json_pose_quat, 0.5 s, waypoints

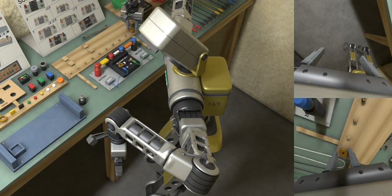R 225 -606 900, 0 1 -100, 98 -21 0, 32. L 293 312 1115, 0 0 -100, 0 -100 0, 110. Base. Camera 277 1031 2279, -6 -64 -76, -100 5 4
{"right": {"position": [0.225, -0.606, 0.900], "rotation": [0.002, -0.778, -0.629, -0.002], "gripper": 0.032}, "left": {"position": [0.293, 0.312, 1.115], "rotation": [0.000, 1.000, 0.000, 0.000], "gripper": 0.110}, "base": [0.000, 0.000, 0.000]}

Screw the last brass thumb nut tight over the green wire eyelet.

{"right": {"gripper": 0.000}}
